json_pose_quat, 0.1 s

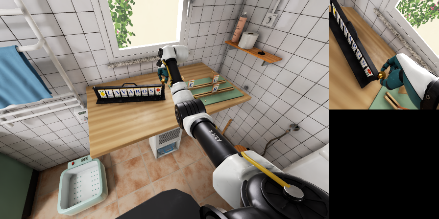R 700 -350 128, 0 0 -100, 99 16 0, 10, tips 8 29 124, 20 62 125, 7 45 69, -10 41 62, -22 41 56. Base. Camera 91 -42 570, 62 -33 -72, -45 -89 2
{"arm": {"position": [0.700, -0.350, 0.128], "rotation": [0.001, 0.649, 0.761, 0.000], "gripper": 0.010, "thumb": [0.008, 0.029, 0.124], "index": [0.020, 0.062, 0.125], "middle": [0.007, 0.045, 0.069], "ring": [-0.010, 0.041, 0.062], "little": [-0.022, 0.041, 0.056]}, "base": [0.000, 0.000, 0.000]}

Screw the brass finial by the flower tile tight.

{"arm": {"position": [0.699, -0.350, 0.129], "gripper": 0.000, "thumb": [0.019, 0.040, 0.121], "index": [0.017, 0.052, 0.122], "little": [-0.021, 0.041, 0.055]}}
